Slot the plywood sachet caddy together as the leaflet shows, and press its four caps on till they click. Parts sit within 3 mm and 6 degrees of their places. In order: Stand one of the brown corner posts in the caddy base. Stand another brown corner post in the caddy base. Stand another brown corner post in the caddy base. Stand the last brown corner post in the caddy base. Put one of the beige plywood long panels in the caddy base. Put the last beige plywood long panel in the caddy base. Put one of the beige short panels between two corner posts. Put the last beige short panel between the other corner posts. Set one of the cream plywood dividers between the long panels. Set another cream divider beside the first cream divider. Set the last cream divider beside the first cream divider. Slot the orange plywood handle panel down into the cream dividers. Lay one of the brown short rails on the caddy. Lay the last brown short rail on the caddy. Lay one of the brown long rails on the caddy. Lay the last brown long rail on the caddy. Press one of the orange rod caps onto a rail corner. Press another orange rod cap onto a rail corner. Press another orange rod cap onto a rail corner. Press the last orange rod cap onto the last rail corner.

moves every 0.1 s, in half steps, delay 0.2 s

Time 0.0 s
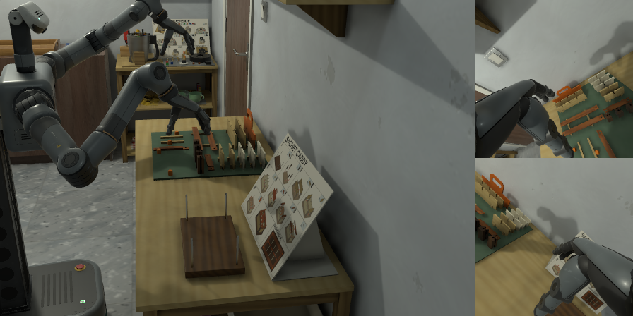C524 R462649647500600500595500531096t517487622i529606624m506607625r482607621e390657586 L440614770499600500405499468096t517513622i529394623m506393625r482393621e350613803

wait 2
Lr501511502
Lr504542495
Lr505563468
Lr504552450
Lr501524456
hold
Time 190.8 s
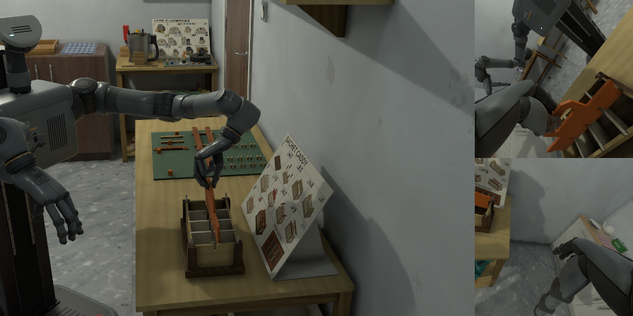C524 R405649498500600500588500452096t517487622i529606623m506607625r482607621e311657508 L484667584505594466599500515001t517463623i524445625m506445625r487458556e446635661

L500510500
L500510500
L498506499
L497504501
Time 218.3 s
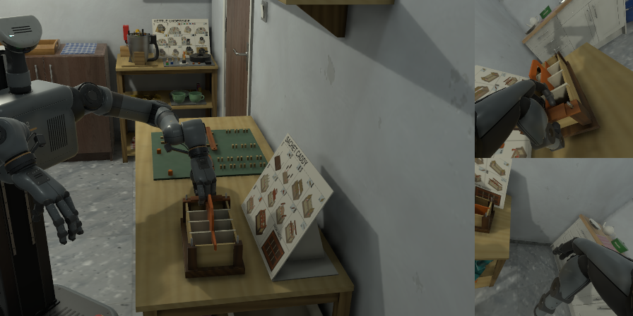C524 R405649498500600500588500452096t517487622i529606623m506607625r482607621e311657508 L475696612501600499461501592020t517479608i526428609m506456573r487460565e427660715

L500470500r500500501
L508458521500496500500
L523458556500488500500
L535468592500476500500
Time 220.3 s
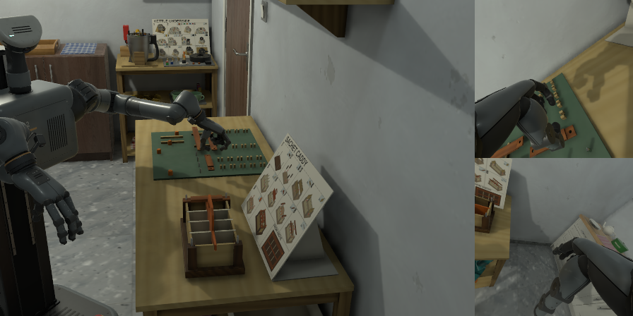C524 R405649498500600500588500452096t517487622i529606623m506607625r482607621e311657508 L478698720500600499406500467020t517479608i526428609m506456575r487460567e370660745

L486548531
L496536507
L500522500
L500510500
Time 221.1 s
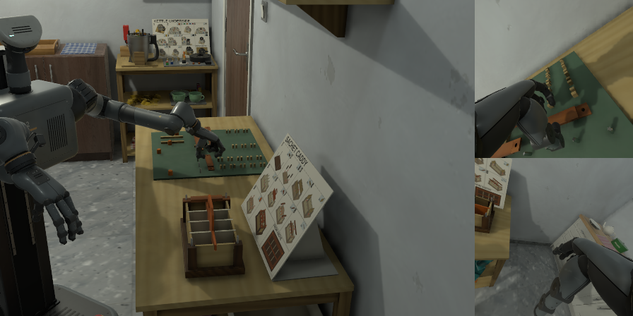C524 R405649498500600500588500452096t517487622i529606623m506607625r482607621e311657508 L475710728500600500408500461020t517479608i526428609m506456575r487460567e364663743

L499516502
L501532504502500501500
L501534503
L500526500
L498516499
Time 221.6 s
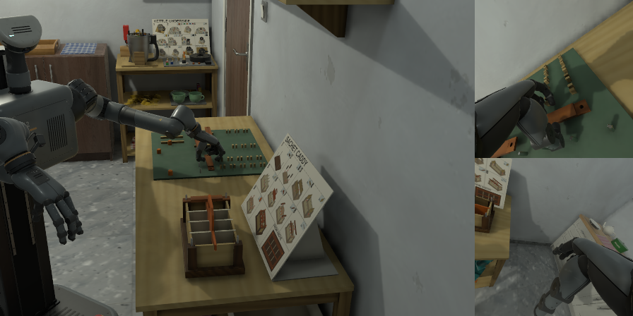C524 R405649498500600500588500452096t517487622i529606623m506607625r482607621e311657508 L475715729500600501408500461020t517479608i526428609m506456575r487460567e364665743

L500506500
hold
hold
Lt501497500i500503500
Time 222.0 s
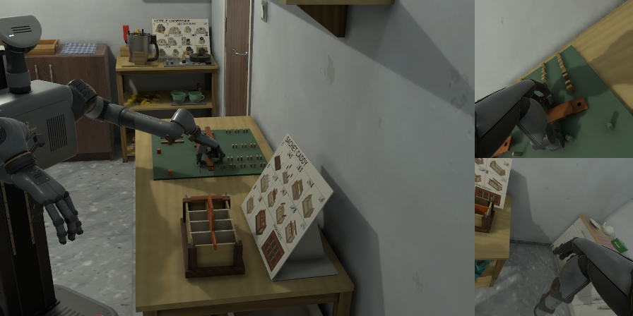C524 R404649498500600500588500452096t517487622i529606623m506607625r482607621e311657508 L475717729500600501408501461020t517479607i526429609m506456575r487460567e364666742

Lt500495500i499505500
hold
Li500505500
Li499505500
Lt500498500
Lt500497500i499505500
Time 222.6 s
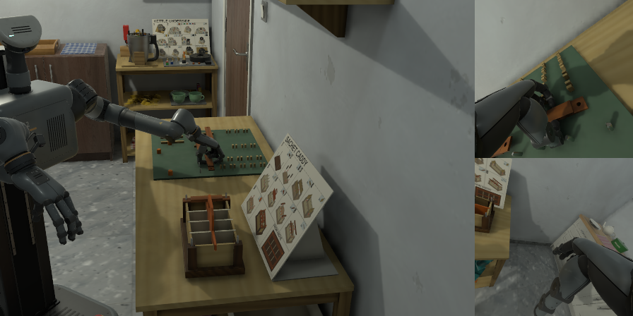C524 R404649498500600500588500452096t517487622i529606623m506607625r482607621e311657508 L475717729500600501408501461013t517475607i526434609m506456575r487460567e364666742

Lt500501500i500501500
Lt501498499i500503498m500500499r500500499
Lt501495498i500505497m500500497r500500497
L498500499t501493498i500506497
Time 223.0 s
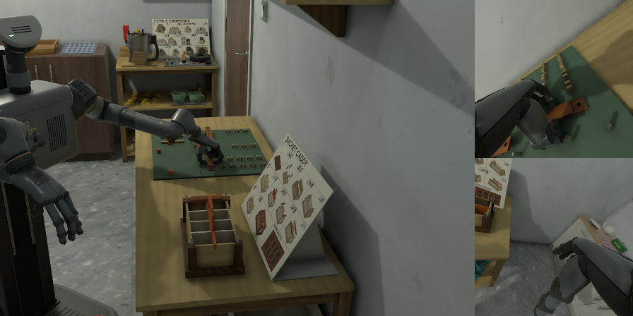C524 R404649498500600500588500452096t517487622i529606623m506607625r482607621e311657508 L475717729500600501408501461011t517474607i525437609m506456575r487460567e364666742

L498490499t501493499i500507498m500500497r500500497
L500474500m500500497r500500497
L501450492t501494498m500500497r500500497
L501432479i499508496m500500497r500500497e511478510
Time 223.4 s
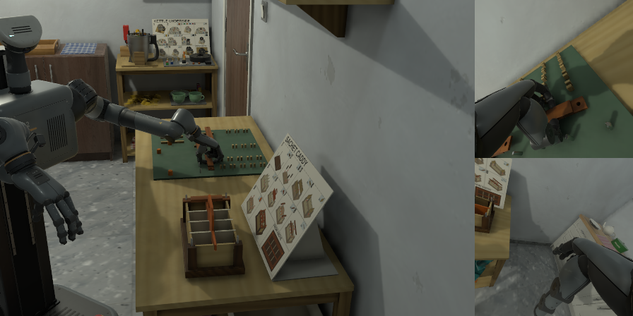C524 R405649498500600500588500452096t517487622i529606623m506607625r482607621e311657508 L475715729500600501408500461009t517472607i525437609m506456571r487460563e364665742

L504420451e526476511
L506414424m500500497r500499497e544480508
L507418401e559482505
L507428389m500500497r500499498e576480500
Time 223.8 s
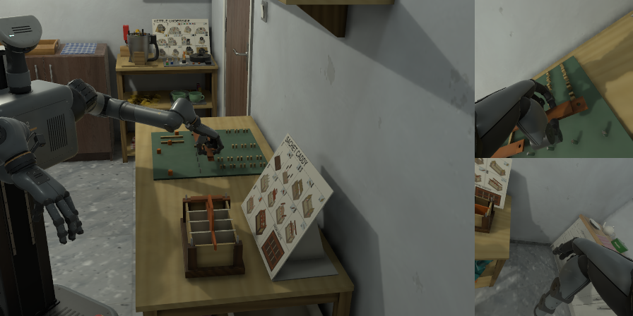C524 R405649498500600500588500452096t517487622i529606623m506607625r482607621e311657508 L475700721500600501408501461009t517472607i525437609m506456568r487460560e369661744

L510438381e590474496
L509444377m500499498r500499499e601464489
L511450373e607452483
L509454377e608440473
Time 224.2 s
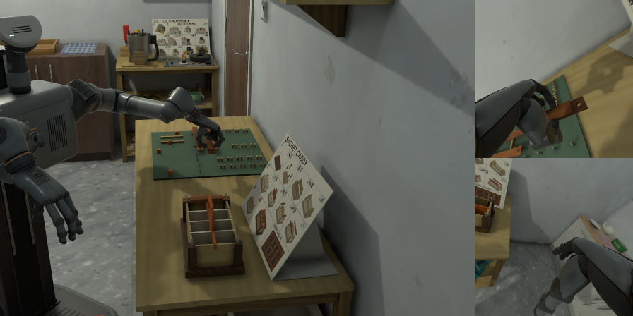C524 R405649498500600500588500452096t517487622i529606623m506607625r482607621e311657508 L477686697500600502408501461009t517472607i525437609m506456565r487459557e388655743

L508462393e592434471
L507470410e576434468
Re500500500 L505476415e564428466
L506476413496510501500e561458461
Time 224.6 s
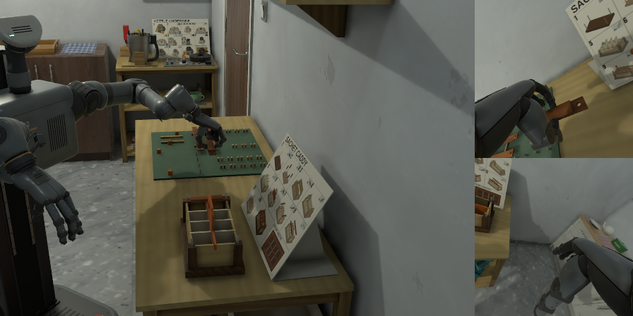C524 R405649498500600500588500452096t517487622i529606623m506607625r482607621e311657508 L479677672500600502408501460009t517472607i525437609m506455564r487458557e409641737

L507476408497520501500e563512451
L509476396497530501500
L511474379498542499500
L507474370498550499500
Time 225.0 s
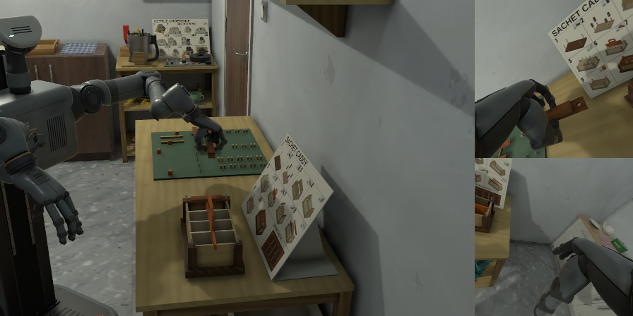C524 R405649498500600500588500452096t517487622i529606623m506607625r482607621e311657508 L480671654500600502405500469009t517472607i525437609m506455564r487458557e423639727

L508474368498556499500
L510476368498560499500
L509480372498560499500
L507484376496560499500
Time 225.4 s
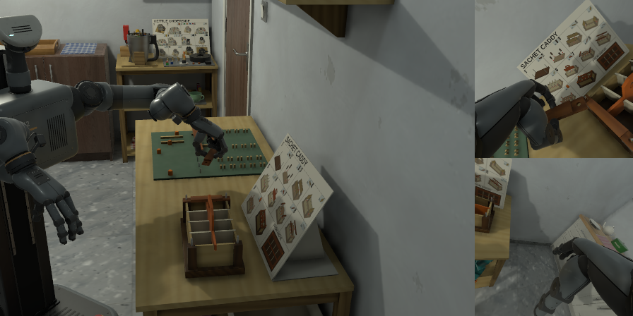C524 R405649498500600500588500452096t517487622i529606623m506607625r482607621e311657508 L482666626500600502400499506009t517472607i525437609m506455564r487458557e436645709

L509488377496562499500
L509490377498562499500
L511496373498560499500
L509502370496558499500
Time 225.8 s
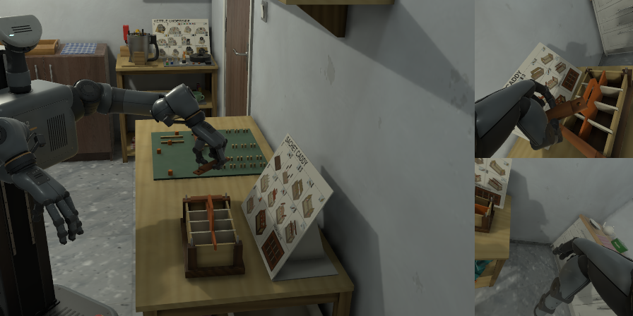C524 R405649498500600500588500452096t517487622i529606623m506607625r482607621e311657508 L484663599500600502413499549009t517472607i525437609m506455564r487458557e443646691

L510510368496558499500
L511522371496554499500
L509544377496548501500
L508562393497538501500
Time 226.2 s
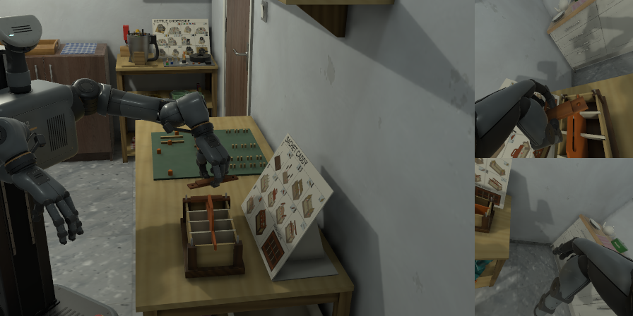C524 R405649498500600500588500452096t517487622i529606623m506607625r482607621e311657508 L486665571500600502442499581009t517472607i525437609m506455564r487458557e445645668

L507572427498522499500
L505570460496508499500
L505558485
L503540497
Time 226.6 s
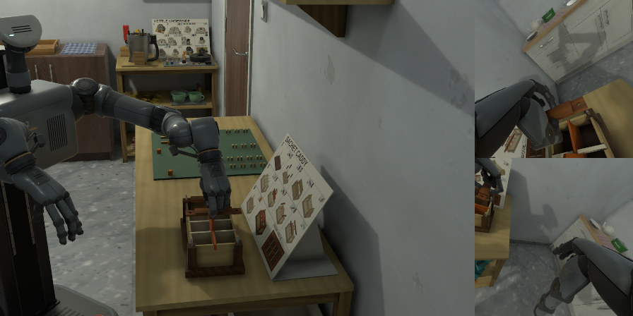C524 R405649497500600500588500452096t517487622i529606623m506607625r482607621e311657508 L487678551500600502462498593009t517472607i525437609m506455564r487458557e442647652

L502524501e500508506
L500516500
L500508500
L499504502
